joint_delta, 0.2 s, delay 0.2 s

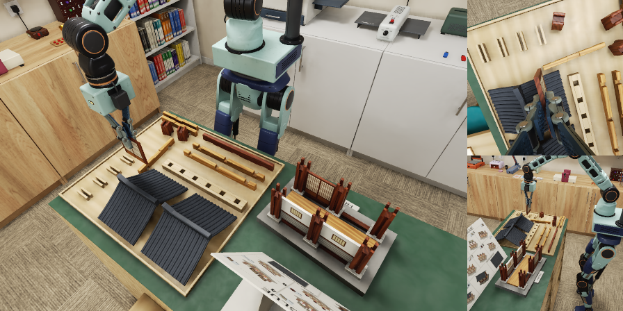R joints -11 40 -17 84 12 58 83, 598 0 180, 1 -1 -100, -100 2 -1, 5. Torso joints 433. Base. Camera 879 580 691, -54 -43 -72, -57 82 -6

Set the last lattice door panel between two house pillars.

R392418494593482493606495 B500500500
